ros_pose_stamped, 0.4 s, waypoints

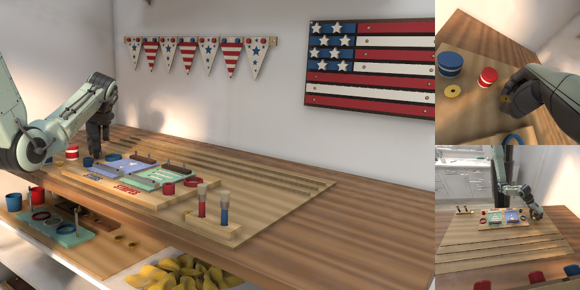R 408 467 34, 0 2 -100, 10 99 2, 18, tips 20 38 148, 30 75 150, 8 75 150, -13 49 71. Base. Camera 192 -825 380, 45 86 -24, 89 -45 2
pose: {position: {x: 0.4078, y: 0.4665, z: 0.0338}, orientation: {x: 0.051, y: 0.999, z: 0.012, w: 0.002}}
gripper: {position: 0.0180}
thumb: {thumb_x: 0.0197, thumb_y: 0.0378, thumb_z: 0.1481}
index: {index_x: 0.0304, index_y: 0.0751, index_z: 0.1496}
middle: {middle_x: 0.0084, middle_y: 0.0746, middle_z: 0.1496}
ring: {ring_x: -0.0133, ring_y: 0.0492, ring_z: 0.0708}
base: {forward: 0.0000, left: 0.0000, turn_left: 0.000}

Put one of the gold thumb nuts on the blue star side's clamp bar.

pose: {position: {x: 0.4079, y: 0.4668, z: 0.0502}, orientation: {x: 0.051, y: 0.999, z: 0.012, w: 0.002}}
gripper: {position: 0.0029}
thumb: {thumb_x: 0.0200, thumb_y: 0.0459, thumb_z: 0.1461}
index: {index_x: 0.0298, index_y: 0.0712, index_z: 0.1486}
middle: {middle_x: 0.0083, middle_y: 0.0696, middle_z: 0.1476}
ring: {ring_x: -0.0133, ring_y: 0.0505, ring_z: 0.0679}
base: {forward: -0.0001, left: 0.0000, turn_left: 0.000}
